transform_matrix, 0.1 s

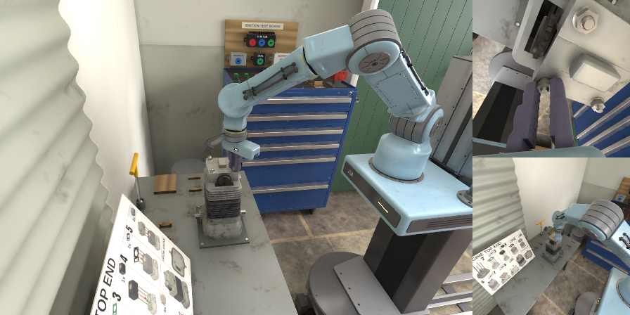R 605 -22 252, 0 0 -100, 63 -77 -1, 12. Camera 746 663 691, -18 -84 -51, -98 18 5
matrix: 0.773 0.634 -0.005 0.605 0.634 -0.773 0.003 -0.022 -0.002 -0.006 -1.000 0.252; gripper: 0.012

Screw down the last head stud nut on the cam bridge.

matrix: 0.975 0.222 -0.003 0.603 0.222 -0.975 0.005 -0.023 -0.002 -0.006 -1.000 0.252; gripper: 0.000
